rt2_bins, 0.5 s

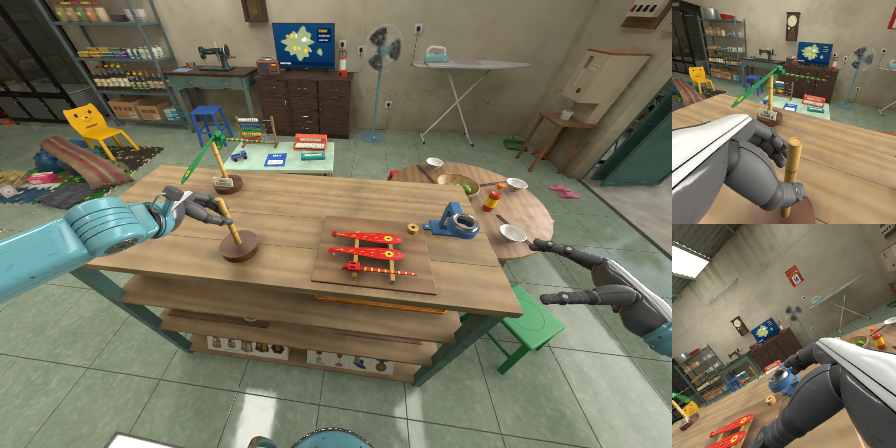R 448 -317 152, 28 94 -21, 96 -26 9, 96, tips 15 -12 123, 21 106 124, 4 106 125. L 521 341 127, 48 -52 -71, -74 -67 0, 31, tips 15 -24 124, 24 -70 125, 7 -70 125. Base. Head 9 44. Camera 165 13 487, 71 11 -70, 15 -99 0

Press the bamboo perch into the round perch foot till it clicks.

0 128 128 128 128 128 128 0 128 128 128 128 128 128 128 128 128 127 126 177 128 130 128 172 128 128 128 128 128 128 128 128 128 128 128 128 128 128
